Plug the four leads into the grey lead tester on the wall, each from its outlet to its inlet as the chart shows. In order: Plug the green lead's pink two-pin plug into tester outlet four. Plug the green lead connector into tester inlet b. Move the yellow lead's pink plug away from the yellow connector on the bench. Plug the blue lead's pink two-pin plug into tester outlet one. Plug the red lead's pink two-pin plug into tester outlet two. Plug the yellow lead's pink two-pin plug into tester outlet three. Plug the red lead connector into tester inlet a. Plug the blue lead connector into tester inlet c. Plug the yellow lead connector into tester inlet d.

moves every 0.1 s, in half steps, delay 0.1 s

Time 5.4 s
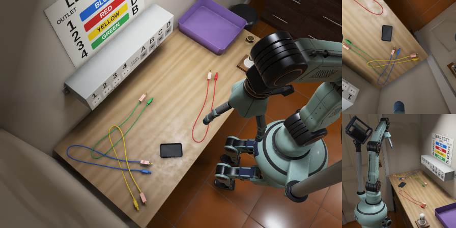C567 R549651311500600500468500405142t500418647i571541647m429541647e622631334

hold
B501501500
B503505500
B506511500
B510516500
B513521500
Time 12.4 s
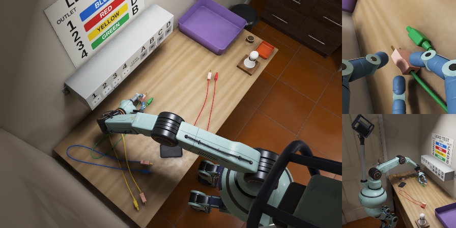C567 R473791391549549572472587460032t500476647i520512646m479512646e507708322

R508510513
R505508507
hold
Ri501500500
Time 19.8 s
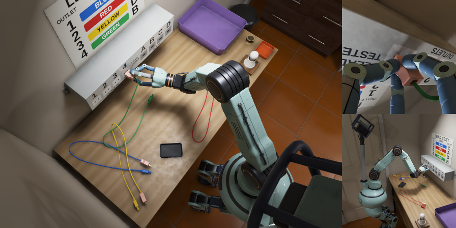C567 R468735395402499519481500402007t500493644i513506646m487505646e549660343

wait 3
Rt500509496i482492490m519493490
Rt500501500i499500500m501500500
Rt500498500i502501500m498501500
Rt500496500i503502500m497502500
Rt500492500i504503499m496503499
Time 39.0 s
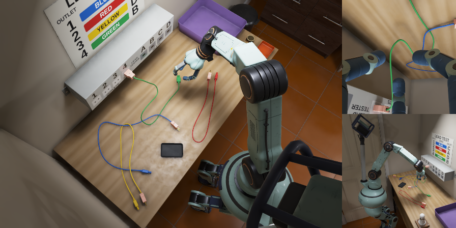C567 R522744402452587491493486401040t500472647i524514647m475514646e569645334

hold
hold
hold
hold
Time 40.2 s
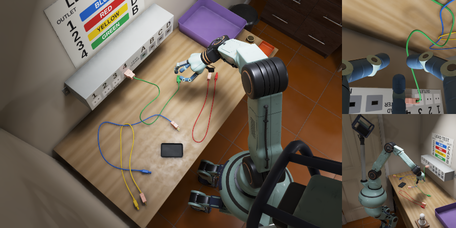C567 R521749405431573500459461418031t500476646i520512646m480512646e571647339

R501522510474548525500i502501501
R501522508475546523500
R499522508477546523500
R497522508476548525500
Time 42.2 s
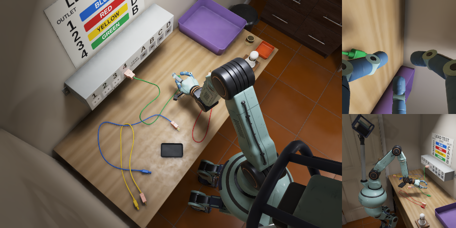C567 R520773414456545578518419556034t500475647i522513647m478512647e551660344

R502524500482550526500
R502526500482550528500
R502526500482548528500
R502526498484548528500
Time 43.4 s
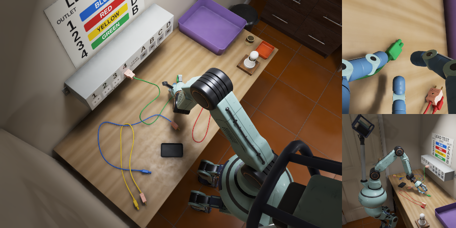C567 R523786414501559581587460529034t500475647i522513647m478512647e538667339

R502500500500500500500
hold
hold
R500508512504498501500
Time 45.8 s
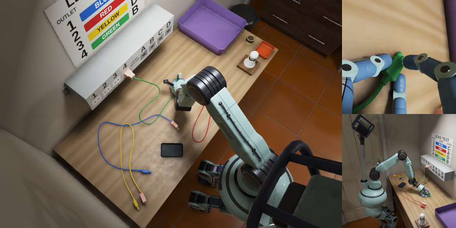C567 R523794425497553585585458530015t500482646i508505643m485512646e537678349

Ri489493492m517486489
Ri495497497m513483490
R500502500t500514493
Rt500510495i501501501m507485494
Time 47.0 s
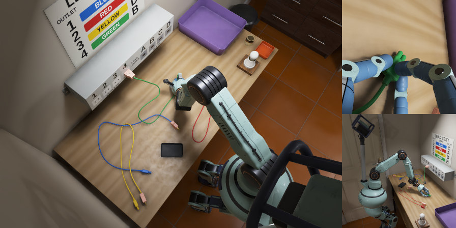C567 R523791425497553585585458530009t500482646i502501640m486511646e538675347

R498424500499488504500
R490406497501476508500m510483492
R483396493501464510500t500514493m511483491
R475392490501456510500t500515493i498498498m512482490
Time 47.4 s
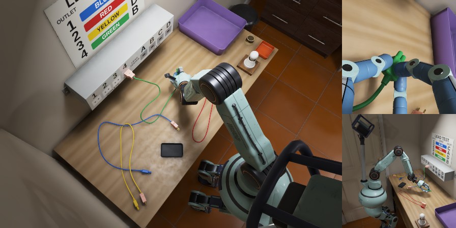C567 R520769424476552582580463548009t500482646i501501639m485511646e548659340

R471396490501454508500t500516492i497498497m513481489
R466398487501454506500i497498498
R464400487501456506500
R464406487501458504500
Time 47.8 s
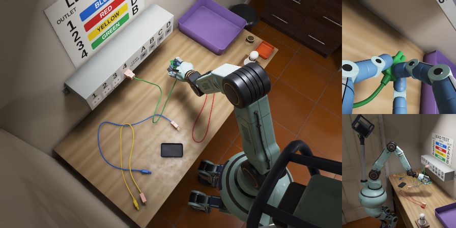C567 R511746421448550569562466571008t500482646i500500639m485510646e560646330

R463410489502458502500
R466428495500462502500
R469446502498468500500i499500499m513481489
R468470514498480500500
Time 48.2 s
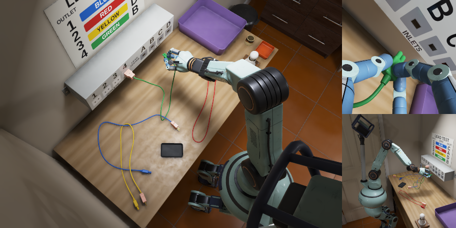C567 R505733419433550555543466583008t500482646i500500639m485510646e566641325

R467490521498490500500
R469500522
R475500519
R486498510
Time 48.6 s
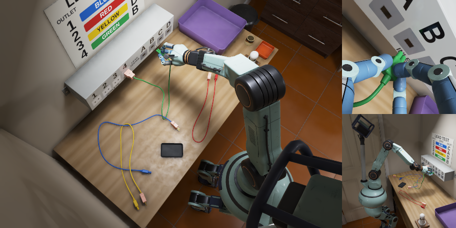C567 R498732423431550552540467586008t500482646i500500638m485510646e564643329

hold
Ri499501500m512480489
hold
hold
R500500502i498498498m513481489
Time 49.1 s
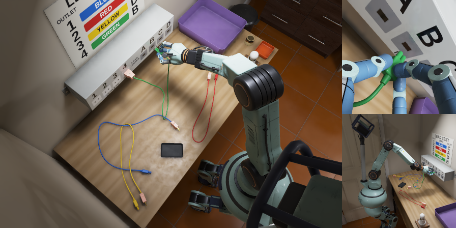C567 R498732424431550552540467585009t500482646i500501638m484510646e564643329

R495500505500498498500
R493500507503496496500i499499499
R491500507503496494500
R491498507501496494500
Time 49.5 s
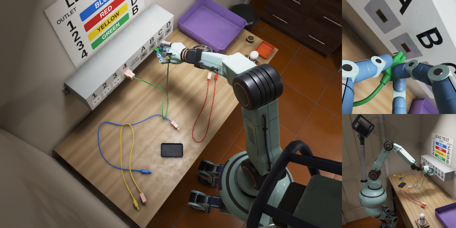C567 R497732425431551551538465586009t500482646i499500638m484510646e564644330

R491498507501496496500
R491500507503498496500
R489500506
R491500507
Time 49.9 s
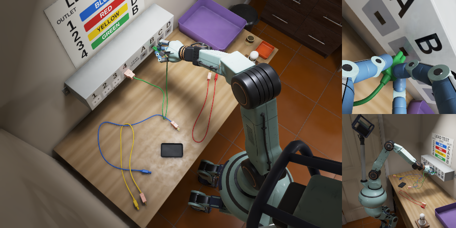C567 R495732426432553550534463586009t500482646i499500638m484510646e563645331

R491500507500498500500
R491500507
R491500507
R491500509
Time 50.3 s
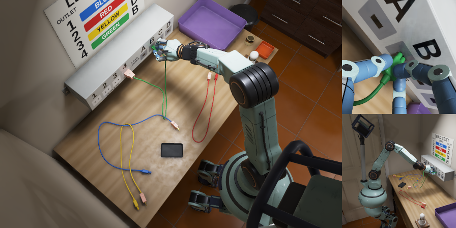C567 R493732427431553550534463586009t500482646i499500638m484509646e562646332

R488500510
R486500512
R500500502
R500502500
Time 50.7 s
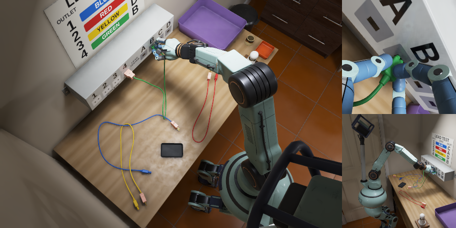C567 R492732428431553550533463586009t500481646i499500638m484509646e562646332

Rm512482490
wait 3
Rt500516492m513484491
Rt500508497m507493497
Rt500499500i501500500m499500500
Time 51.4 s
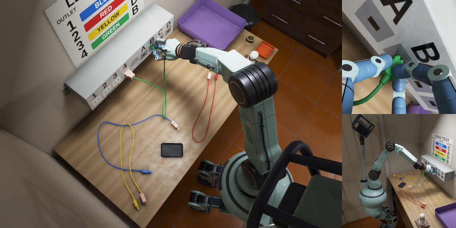C567 R492732428431553550534462586009t500482646i499500638m484509646e562646332

Rt500497500i502501500m498501500
Rt500496500i504502501m496501500
hold
hold
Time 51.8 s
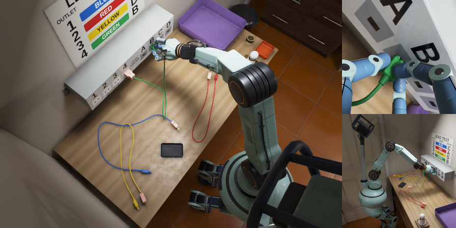C567 R492732428431553550534463586016t500477647i502502638m481511646e562646333

Ri508505503m500500499
Ri512506506m501500500
R503502496503500505500i513507506m500501500
R509504491510500512500i510505505m500500501
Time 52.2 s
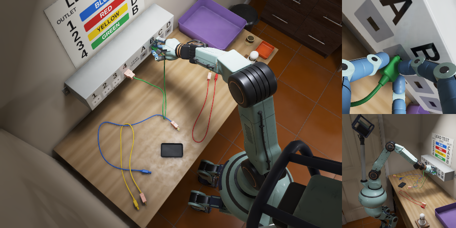C567 R492732428430551550534462586024t500477647i512507643m481511646e562646333

R514508486520500519500i507504503
R518512484525500524500
R520514485527502526500
R518512486529502524500t500501500i500500501m502499500
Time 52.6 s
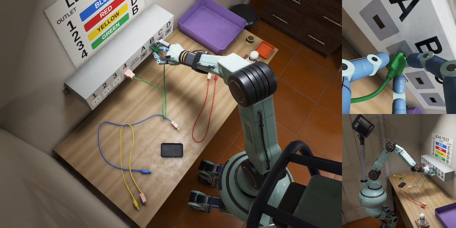C567 R496734425424530557542455579029t500477647i519511646m480511647e561648335

R514510490527502524500t500505500i497498501m505497500
R509512493521500523500i496498500
R505510495514500518500t500505500i495497500m505497500
Rt500505500i495497500m505497500
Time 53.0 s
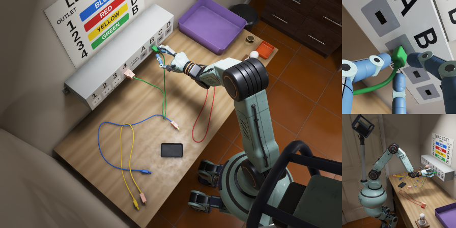C567 R498735424422510561549450571021t500481647i516510647m484509647e558654342

R500500498t500505500i495497500m505497500
Rt500505500i495497500m505497500
Rt500505500i495497500m505497500
Rt500505500i495497500m506497500
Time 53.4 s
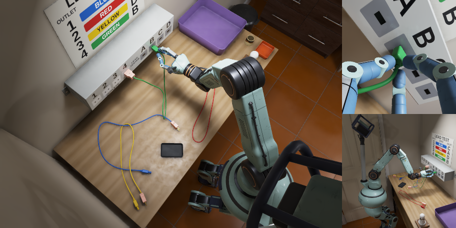C567 R498735423421507561551450571009t500487647i511506647m490506647e558654343

Rt500500499i495497499m506497499
Rt500499500i495497500m501499499
Rt500504499i496498498m505496497
Rt500509497i491495495m510494494
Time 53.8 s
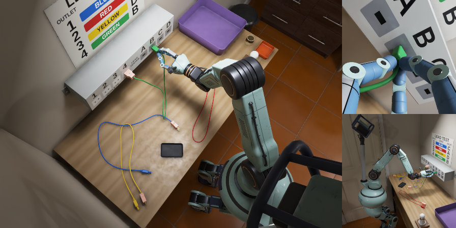C567 R498735423421507561551451571004t500487647i507504648m492504648e558654343

Rt500511495i490494492m513493492
Ri490494493
hold
hold
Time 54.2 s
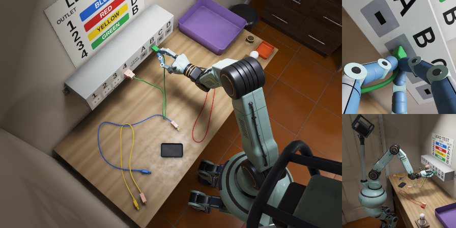C567 R498735423421508561551451571002t500490647i507504647m493505647e558654343

R498500502
R495500503
R491500507
R488500510t500511495i488492492m514491492
R486500512t500512494i487492491m515490490
R482500514i486491491m516490490
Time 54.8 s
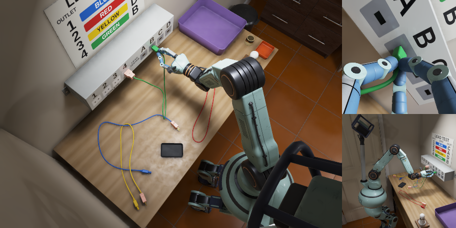C567 R497735424421508561551451571002t500489647i506504646m493505647e558655343

R480500515
R480500515
R480500515
R475500517
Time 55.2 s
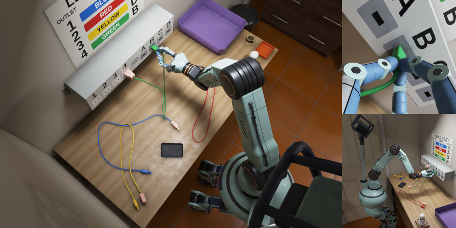C567 R497735425422508562551451571002t500490646i506504646m493505647e558655343

R473500518
R469502522
R466502523502498500500
R493504503500500500500
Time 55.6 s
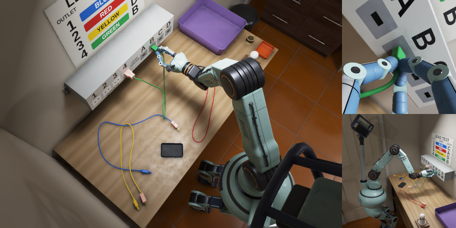C567 R496735425421507561551451571001t500489646i506504646m493505646e557656344

R493504503500500500500
hold
hold
hold
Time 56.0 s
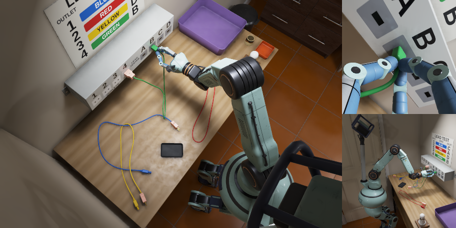C567 R497735425421507561551451571002t500489647i506504646m493506647e558655343

hold
R498502502
hold
hold
hold
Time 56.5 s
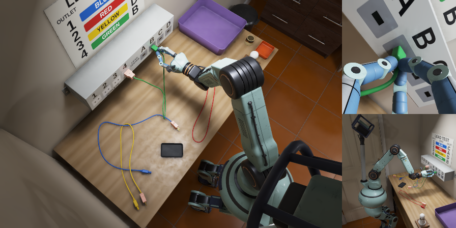C567 R497735425421507561551451571002t500489647i506504646m493505647e558655343

R500500500
hold
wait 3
R496502501t500510495i490494493m512492492
R492502503t500503498i499499498m503497497
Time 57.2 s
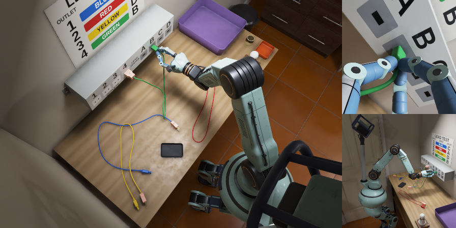C567 R497735425421507561551451571002t500489647i506504646m493505647e558655343

R489500505t500497499i506503500m495502499
Rt500495500i507503501m493502500
R493500503i508503501m493502500
Rt500495501i504502501m493502501
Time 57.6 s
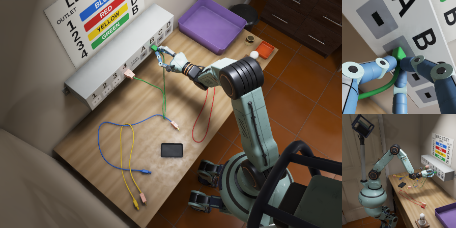C567 R496735425421508561551451571009t500486646i511507646m491507645e558655343

Rt500499500m493501502
Rm493501502
Rm493501503
R500500502t500496500i503502500m490504503
R509500495t500492500i507504499m485507502
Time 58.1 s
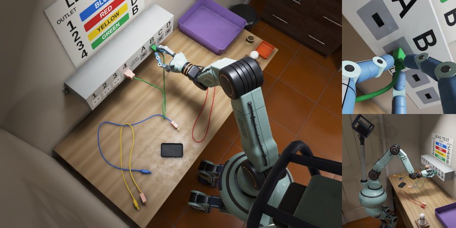C567 R496735425421508561551451571015t500484646i514508647m487507645e557655343

R520496485m488507501
R532482474498500498500i505503500m498502500
R537466469495500493500m503500499
R533458464492504485500
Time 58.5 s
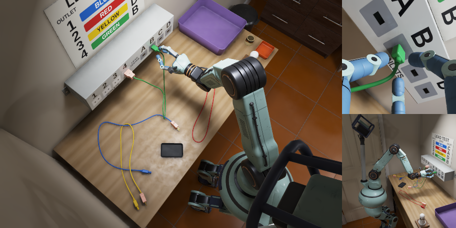C567 R501732421422509561550451571034t500476646i520512646m475513647e561650338

R526460459491508477500
R509478441488512468500
R491500420484512457500
R480520400479508452500
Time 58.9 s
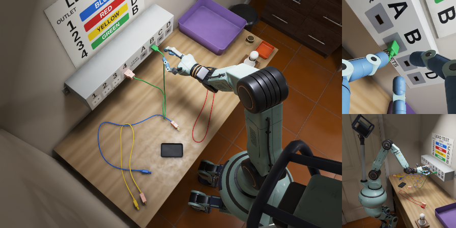C567 R505727410430529565544447572033t500476646i521512647m478513646e567637317

R475534391473502452500
R472542389468498453500
R471544393468494455500
R469546392466488457500
